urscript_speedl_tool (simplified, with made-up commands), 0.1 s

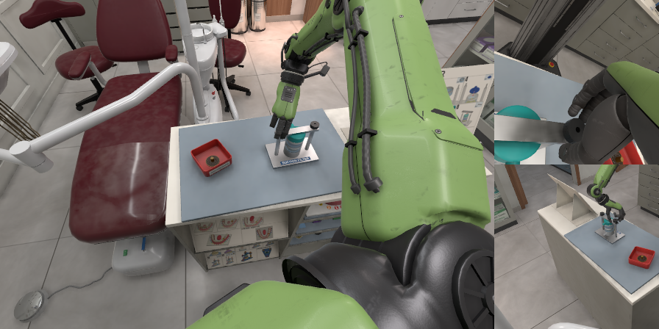R 106 483 487, -12 99 6, -25 3 -97, 35, tips 15 22 125, 23 72 125, 6 72 125, -10 40 66. Base. Camera 635, 0 81 59, 100 0 0

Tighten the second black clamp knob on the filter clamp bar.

speedl(in_tool([0.000, 0.000, -0.005, 0.00, 0.00, 0.00]), a=5)
rq_move(162)
set_thumb([0.000, 0.000, 0.000])
set_index([0.000, 0.000, 0.000])
set_middle([0.000, 0.000, 0.000])
set_ring([0.000, 0.000, 0.000])
set_base([0.000, 0.000, 0.00])
